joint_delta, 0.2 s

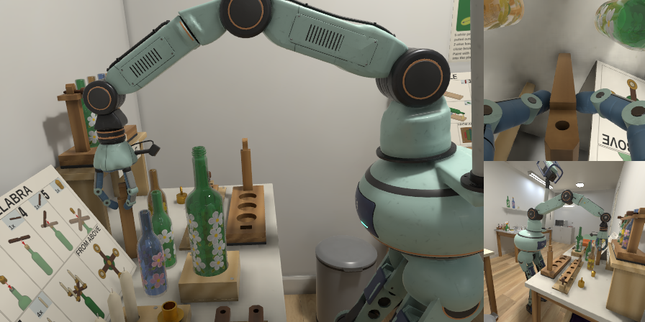R joints -2 54 61 0 58 -81, 638 30 147, 0 1 -100, 11 99 1, 20, tips 0 -20 146, 15 9 145, -15 8 145. Torso joints 290. Base. Camera 299 873 507, 6 -95 -31, -100 -4 -6

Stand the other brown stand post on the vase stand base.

R500500500500500500484t500505498i495497499m504498499 B500500500
